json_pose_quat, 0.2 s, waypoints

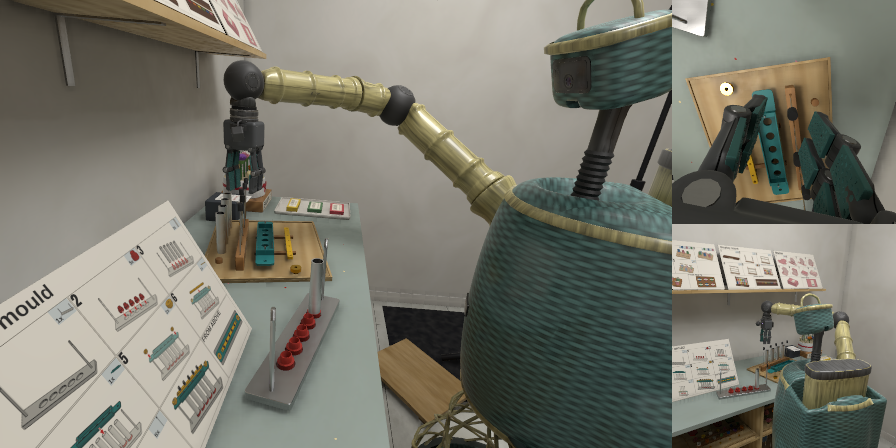R 756 1 244, 0 1 -100, 100 8 0, 46. Base. Camera 282 745 474, 28 -89 -35, -94 -33 8
{"arm": {"position": [0.756, 0.001, 0.244], "rotation": [0.005, -0.678, -0.735, -0.003], "gripper": 0.046}, "base": [0.000, 0.000, 0.000]}

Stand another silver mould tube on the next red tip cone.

{"arm": {"position": [0.806, -0.019, 0.241], "rotation": [0.000, -0.675, -0.738, -0.004]}}
